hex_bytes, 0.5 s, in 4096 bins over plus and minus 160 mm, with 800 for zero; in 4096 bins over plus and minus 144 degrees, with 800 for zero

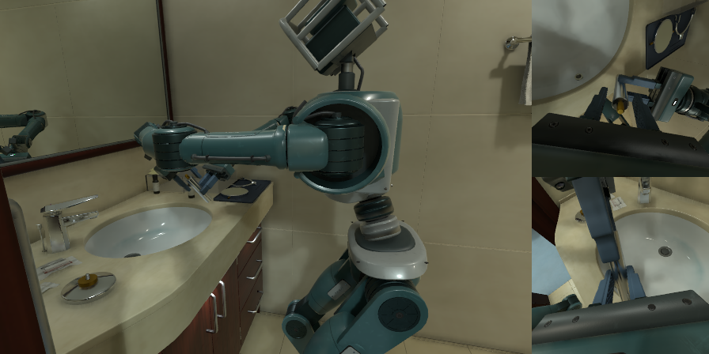R -225 289 968, -56 61 -56, -71 -1 70, 23. L -246 253 943, 43 78 45, 56 -62 55, 45. Base. Camera 406, 0 25 97, 100 2 0

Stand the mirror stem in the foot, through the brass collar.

800800800800800800FED7FF7FC805800800800FFF800800800
